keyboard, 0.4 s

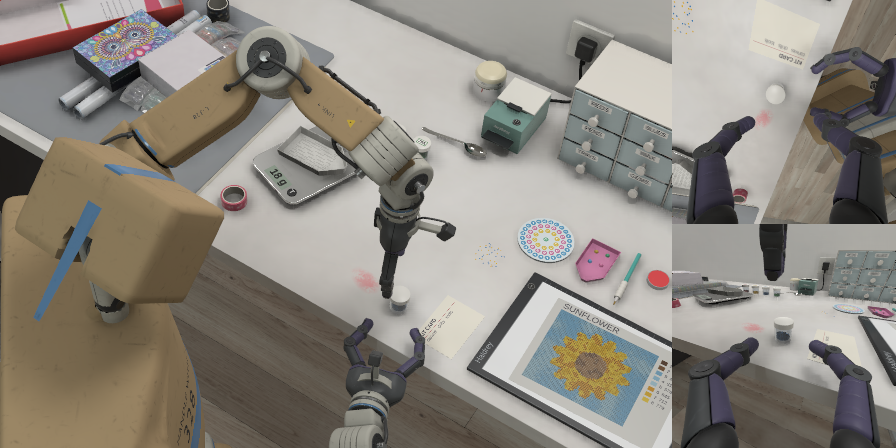R 105 1465 988, 24 12 96, 97 0 -24, 59, tips 0 -38 146, 0 38 147. L 108 1383 1051, 0 100 0, -27 0 -96, 69, tips 0 43 146, 0 -42 147. Camera 1501, 1 77 64, 100 -1 0

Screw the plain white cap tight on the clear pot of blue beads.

R> a2 r3 s7 L> r1 s1
